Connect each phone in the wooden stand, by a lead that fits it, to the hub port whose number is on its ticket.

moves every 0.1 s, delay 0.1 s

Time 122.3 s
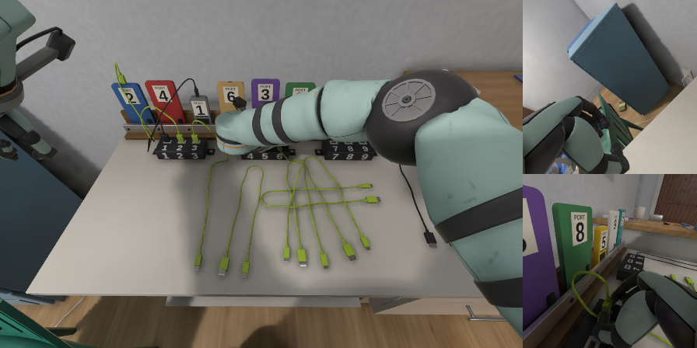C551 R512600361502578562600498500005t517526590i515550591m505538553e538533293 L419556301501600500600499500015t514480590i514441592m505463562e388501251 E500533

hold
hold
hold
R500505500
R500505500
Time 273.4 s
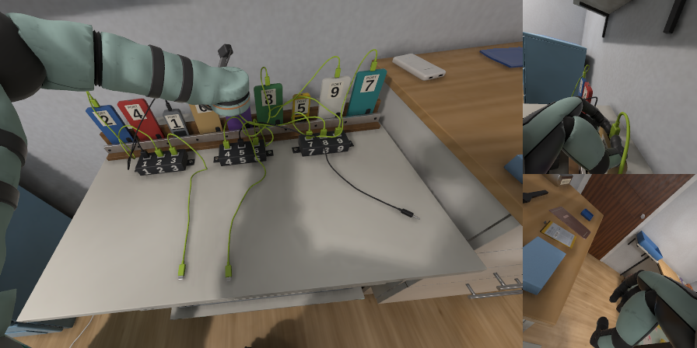C550 R598556277500600500596500473015t514520591i514559592m506536562e613500222 L452569380492550586600502508003t518472590i515452591m505462552e429515305 E516533

L499501499t500502500i500498500
L500498489t500502500i500497500
L500494476498500500500t500503500i500497500
L501490465491500499500t499507500i499491500m500501504
L503488457484500498500t498505500i499493500m500502506
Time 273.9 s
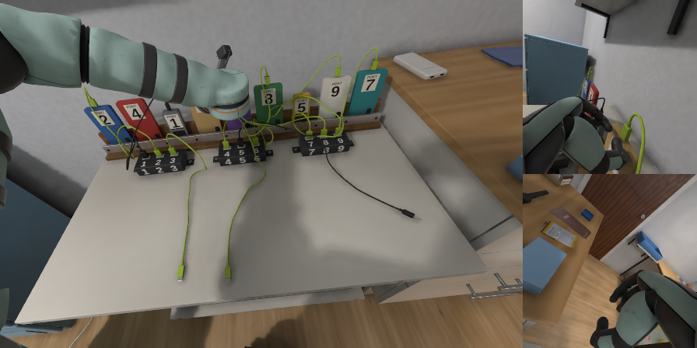C550 R598556277500600500596500473015t514520591i514559592m506536562e613500220 L453568373492553585600502508008t518476590i515448591m505462553e427512302 E516533

L503490453479499498500t497503500m500501507
L502495452475499498500m500500505
L500503453473499498500m500499504
L498511455473499498500
L497516456473500498500
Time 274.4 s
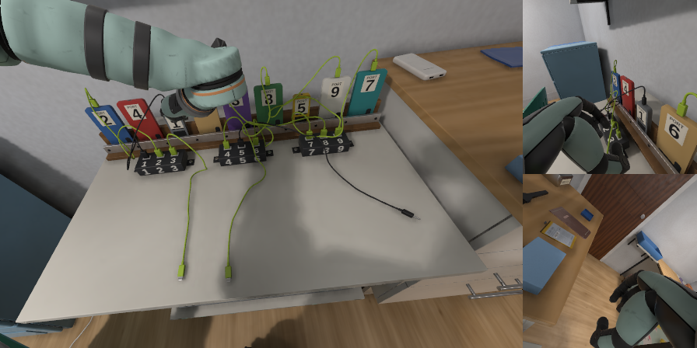C550 R598556277500600500596500473015t514520591i514559592m506536562e613500221 L454567347495583556600501508014t515480590i514442591m505463561e421503295 E516533

L497519457474500498500m500500501
L496521457474499498500
L496521457473499498500
L496521457473500498500
L497520457474500498500
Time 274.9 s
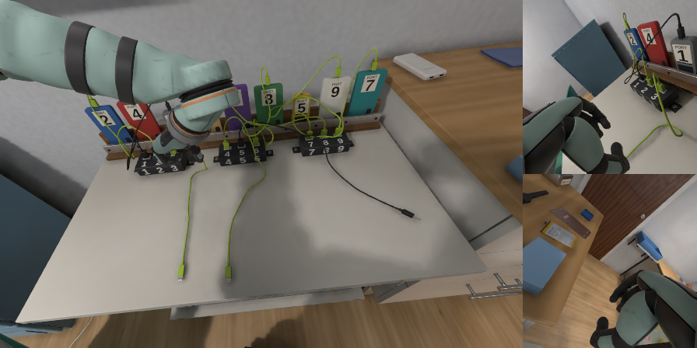C550 R598556277500600500596500473015t514520591i514559592m506536562e613500221 L453579322498599511600501507014t515480590i514442591m505463562e416505295 E516533

L497520456474499498500
L496520456474499498500
L496520456474500497500
L496520456474500497500
L497520459476499498500
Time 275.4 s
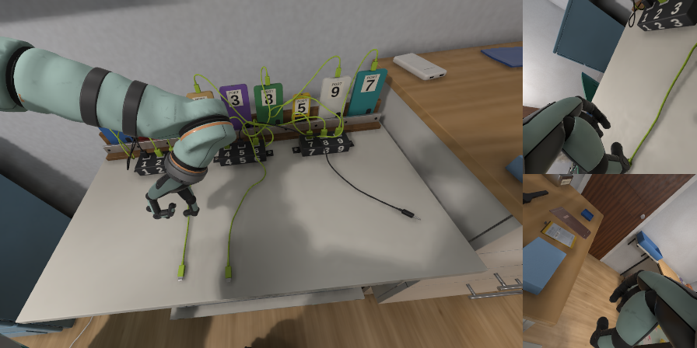C550 R598556277500600500596500473015t514520591i514559592m506536562e613500221 L451591297502593464600501506014t515480590i514442591m505463563e413513298 E516533

L497520463480499498500
L498518471487500499500
L498515480
L499509490
L499502496499499499500
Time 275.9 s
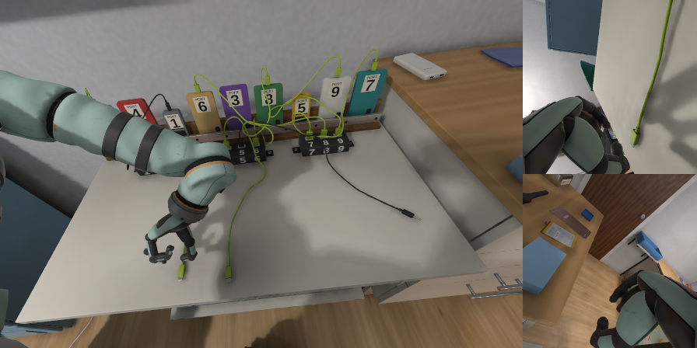C550 R598556277500600500596500473015t514520591i514559592m506536562e614500221 L450600282503582443600501506014t515480590i514442591m505463563e413523302 E516533

hold
L500499499500500500500
hold
L500500499t500498500i500501500
L500509498500498500500i500502500m500500499
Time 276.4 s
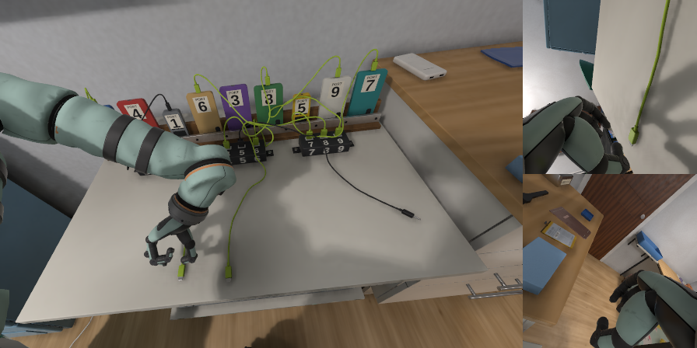C550 R598556277500600500596500473015t514520591i514559592m506536562e613500221 L450601281504582442600500507014t515480590i514442591m505463563e412524302 E516533

L500517498501497500500i500501500m500501500
L500517498501498500500t500498500i500502500
L500514499t499500500i500500501m500500501
L500507499
Lt500501500i500499500m500499500
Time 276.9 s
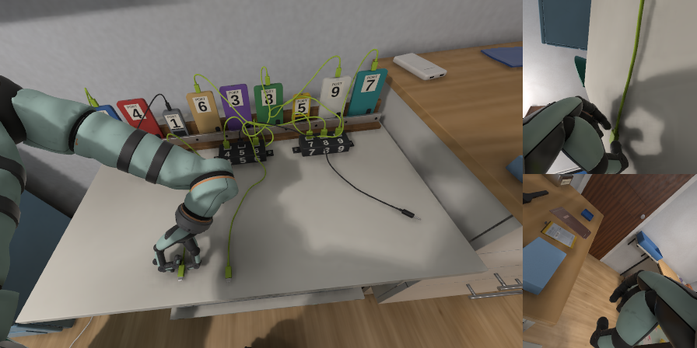C550 R598556277500600500596500473015t514520591i514559592m506536562e613500221 L451609280505582443600501510011t514478590i514444592m505464563e413530304 E516533

hold
hold
Lt500498500i500503500
Lt500495500i500505500
hold
Li501505500
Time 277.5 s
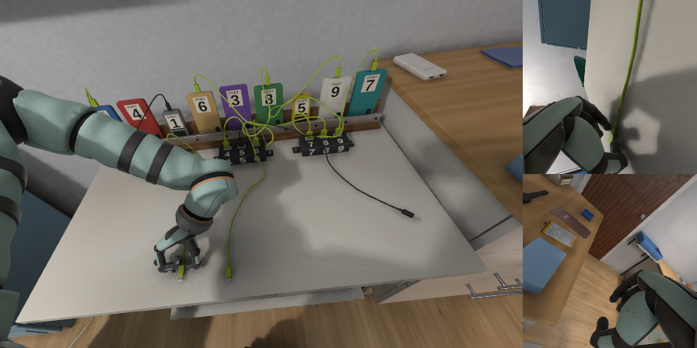C550 R598556277500600500596500473015t514520591i514559592m506536562e613500221 L451609280505582443600500510009t514476590i515446591m505463563e413530304 E516533

Li500505500
Lt500498500i500505500
Li500505500
Lt500500499i500502499
Lt501496497i501505497m500500498
